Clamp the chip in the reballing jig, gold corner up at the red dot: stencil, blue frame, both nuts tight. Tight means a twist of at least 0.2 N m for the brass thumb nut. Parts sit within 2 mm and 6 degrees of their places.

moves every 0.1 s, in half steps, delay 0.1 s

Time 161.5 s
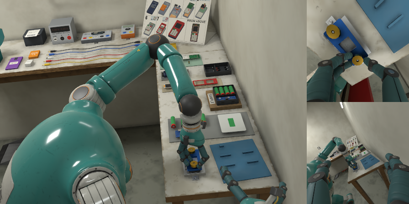C531 R540675440507507599590542491126t500425646i512574647m488574647e483723382 L509733531500600499589500455025t500522646i512479647m488479647e486650599

L501500501501388501500
L500500500500386503500e495482493
L499500501500386503500
L500498500501388501500
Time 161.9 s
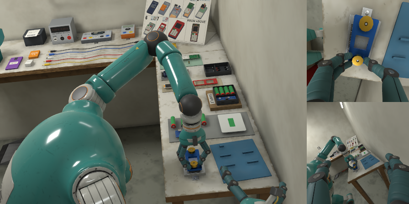C531 R540675440507507599590542491126t500425646i512574647m488574647e483723382 L509733531499600500596501527025t500522646i512479647m488479647e485647597

L499500501501388501500e494476489
L499500501500388503500
L499500501500388503500
L500500500501394501500e495476482
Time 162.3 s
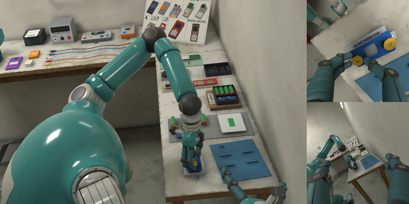C531 R540675440507507599590542491126t500425646i512574647m488574647e483723382 L509733532499600500534501594025t500522646i512479647m488479647e484641595

L500500500500434500500
hold
L500500500500496500500
hold
